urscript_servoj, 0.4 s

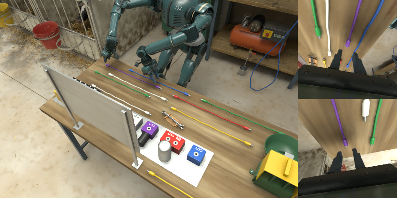R joints 101 12 -123 60 -87 83 -58, 603 -195 895, 9 -42 -90, 98 22 0, 30. L joints 106 22 -124 80 -81 89 -26, 511 216 895, -9 42 -90, -98 -20 0, 31. Torso joints 353. Base. Camera 1211 955 1889, -42 -50 -76, -71 70 -6
servoj([1.7624, 0.2118, -2.1436, 1.0414, -1.5103, 1.4499, -1.0036]) # right
rq_move(185) # right
servoj([1.8433, 0.3806, -2.1571, 1.3997, -1.4146, 1.5571, -0.4539]) # left
rq_move(184) # left
set_torso([0.353])
set_base([0.000, 0.000, 0.0000])

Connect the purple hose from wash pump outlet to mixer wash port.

servoj([1.6967, 0.2028, -2.1966, 1.0240, -1.5188, 1.3687, -0.9746]) # right
servoj([1.7738, 0.3629, -2.2119, 1.3685, -1.4406, 1.4709, -0.4459]) # left
set_torso([0.352])
